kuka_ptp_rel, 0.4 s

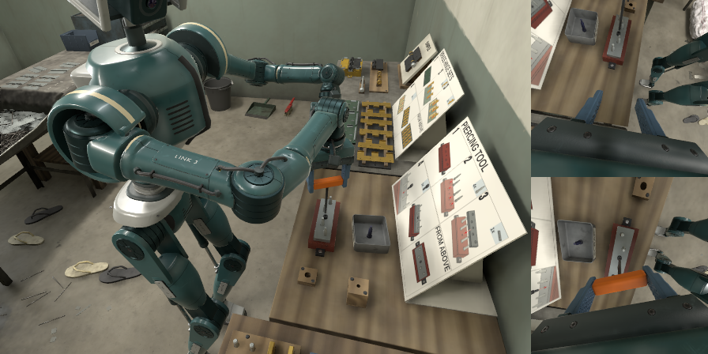R joints 79 7 -85 83 -102 92 141, 450 36 980, 1 -1 -100, -91 -42 -1, 79. L joints 26 58 -25 103 94 -85 116, 419 261 966, 1 -57 -82, -100 0 -1, 58. Torso joints 462. Base. Camera 498 -650 1548, -23 75 -62, 97 25 -6

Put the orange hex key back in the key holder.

R: PTP_REL {A1 3.16, A2 7.66, A3 1.88, A4 2.20, A5 3.64, A6 1.47, A7 -25.08}
R: GRIP(65.3)
